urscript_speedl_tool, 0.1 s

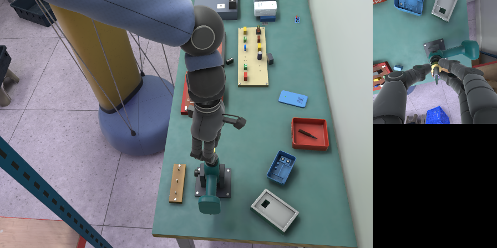R -12 731 454, 0 100 1, -41 1 -91, 13, tips 0 -18 176, 15 17 178, -15 17 178. Base. Camera 1712, -8 80 59, 99 10 0

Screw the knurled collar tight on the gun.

speedl(in_tool([0.008, 0.002, 0.000, -0.02, 0.01, 1.86]), a=5)
rq_move(255)
set_thumb([0.000, 0.014, -0.009])
set_index([0.000, 0.000, 0.000])
set_middle([0.000, 0.000, 0.000])
set_base([0.000, 0.000, 0.00])
